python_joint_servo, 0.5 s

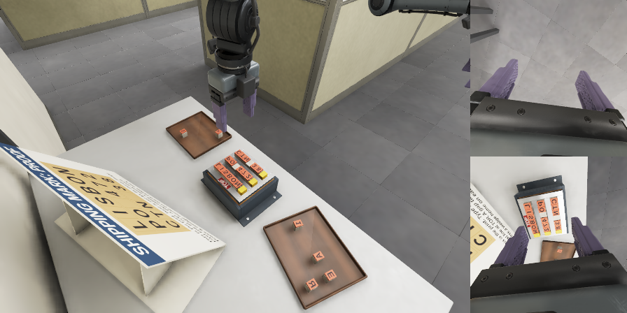R joints 19 134 -95 132 -15 1 107, 42 -551 225, 0 0 -100, 35 94 0, 70. L joints 35 -16 -34 72 23 -111 16, 532 -58 217, 0 0 -100, 0 100 0, 94. Torso joints 581. Camera 257 -915 561, -34 57 -74, 87 50 -2
right.servo_j([0.323, 2.341, -1.654, 2.309, -0.260, 0.017, 1.861])
right.gripper.move(0.070)
left.servo_j([0.607, -0.280, -0.601, 1.257, 0.393, -1.932, 0.273])
left.gripper.move(0.094)
torso.move(0.581)

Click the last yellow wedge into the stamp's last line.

finish()
